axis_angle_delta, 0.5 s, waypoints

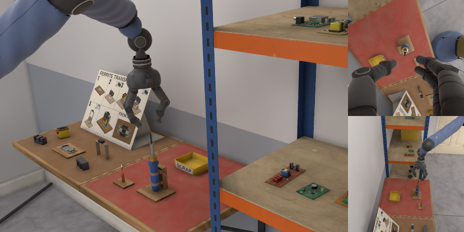R 694 -268 277, 1 0 -100, -96 27 -1, 46, tips 0 -35 177, 15 34 178, -15 34 178. Base. Camera 91 -1566 800, 45 83 -34, 86 -50 -7

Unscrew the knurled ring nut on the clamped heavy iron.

position: -0.2 -0.6 -5.8; rotation: 0.01 0.00 -1.00 53.6; gripper: 4.7; thumb: 0.0 0.0 0.0; index: 0.0 0.0 0.0; middle: 0.0 0.0 0.0
